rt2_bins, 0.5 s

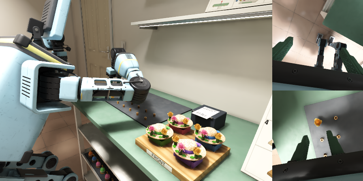R 508 -144 122, 6 27 -96, 97 -25 -1, 42. L 366 215 205, 0 0 -100, 0 -100 0, 110. Base. Camera -188 -855 407, 75 58 -31, 61 -79 0

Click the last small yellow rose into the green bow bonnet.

0 137 149 90 128 129 139 158 128 128 128 128 128 128 0 128 128 128
